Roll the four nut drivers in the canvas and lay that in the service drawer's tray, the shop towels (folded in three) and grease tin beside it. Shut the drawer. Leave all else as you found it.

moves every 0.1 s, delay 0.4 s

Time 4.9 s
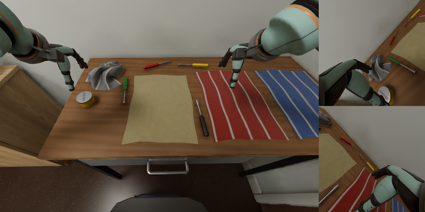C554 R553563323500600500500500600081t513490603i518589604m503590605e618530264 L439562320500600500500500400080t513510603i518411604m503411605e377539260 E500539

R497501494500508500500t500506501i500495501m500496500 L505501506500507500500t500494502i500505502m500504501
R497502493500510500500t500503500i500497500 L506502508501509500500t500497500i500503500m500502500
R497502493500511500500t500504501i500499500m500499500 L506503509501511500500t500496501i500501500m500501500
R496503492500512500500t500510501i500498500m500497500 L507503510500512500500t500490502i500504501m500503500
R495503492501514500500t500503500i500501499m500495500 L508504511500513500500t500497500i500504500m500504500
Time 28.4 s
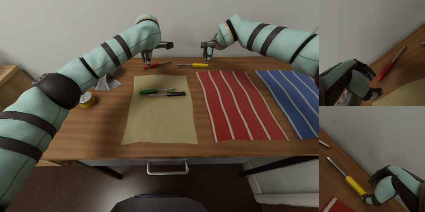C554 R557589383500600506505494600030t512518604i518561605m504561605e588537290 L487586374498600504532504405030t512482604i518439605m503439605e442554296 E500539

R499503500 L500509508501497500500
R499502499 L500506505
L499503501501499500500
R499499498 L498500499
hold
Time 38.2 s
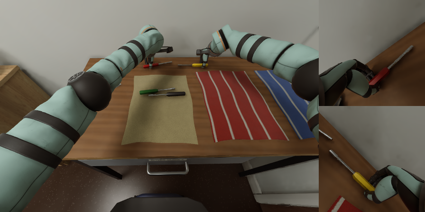C554 R556599384500600500505500600013t513530602i518555604m503556604e583542292 L488599383500600499533499406013t513471602i517445604m503444604e460552294 E500539

Rt501515494m501495499 Lt501485495
hold
hold
hold
R499496498 L498496495
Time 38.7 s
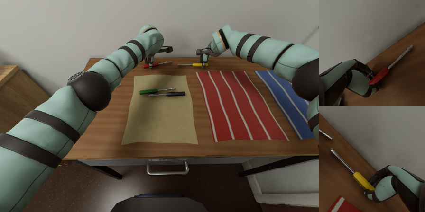C554 R556598384500600500505500600012t513529603i518553604m503554604e583542292 L488599383500600499533499406012t513471603i518447604m503446604e460552294 E500539

R499492497t501516494i499489496m500494498 L498493495
R499488497 L497489495t501484494i499511497m500505499
R499486496 L497486494
R498487496 L497486493
R497489496 L497487493
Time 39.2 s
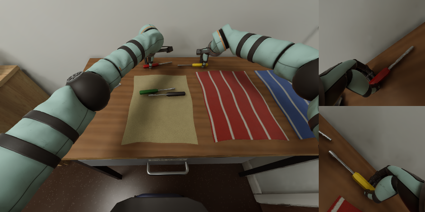C554 R556597384500600500505500600012t513529603i518553604m504554605e583541292 L488598382500600499533499406012t513471603i518447604m503446604e459552294 E500539

R496491493 L495489494t502483493i499511496m501506498
R494494490 L494491494500501500500
R489495486 L493492493500502500500
R485495482500499500500 L491493492
R482495477 L489493492500502499500
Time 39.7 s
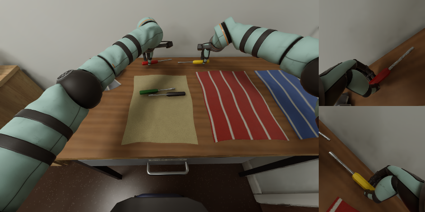C554 R555592382501600500505500600012t513529603i517553604m504554604e585538291 L487592381500600499533499406011t513471603i517448605m503446604e453552295 E500539

R480496475t502517494i500489497m500495499 L488493492500502499500
R478496474499499501500 L487493492500502500500
R477496473 L487494492500503500500
R477497473499499500500 L487495491500503500500
R477497474 L487494491500503500500
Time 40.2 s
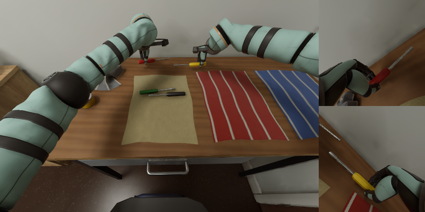C554 R547590373501600501504499600012t513529603i517553604m504554605e589533289 L482589378500600500530500405011t513471603i517448605m504447604e443554296 E500539

R479498477500499500500 L487495492500502500500
R481498480500498500500 L489495492500502500500e486499498
R482499483 L490496491500503500500
R483500484 L490496491500503500500
R483502484 L489497491499503500500
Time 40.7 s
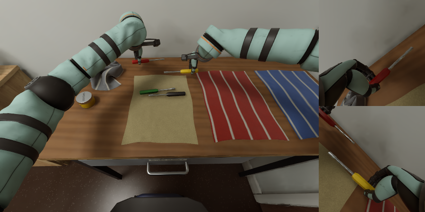C554 R535590359500600501503499600012t513529604i518553605m504554605e590529287 L475586374500600500525500403011t513471603i517448605m504447604e433557295 E500539

R482503485499499500500 L489497491499504500500
R484504487 L491496491500504500500
R486503488500499500500 L492496491500503500500
R490502491 L494498493
R493501494 L496498496500501500500
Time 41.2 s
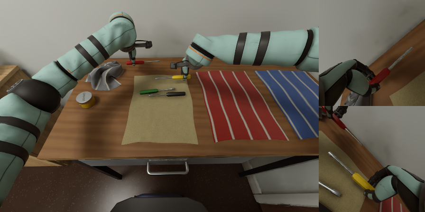C554 R525591351500600500501500600012t513529604i518553605m504554605e587528289 L470585370500600500519500402011t513471603i517448605m504447604e424558293 E500539

L498498497
hold
Rt503518493
Lm500505499
hold
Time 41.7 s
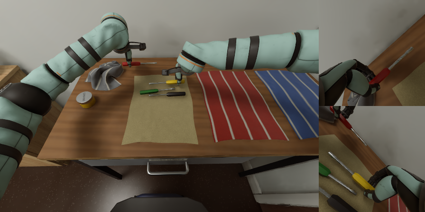C554 R520593347500600500500500600012t513529604i518553605m504554605e585528290 L467585368500600501515501401011t513471603i517448605m504447604e419559292 E500539

hold
L501498499
L501498500
hold
hold
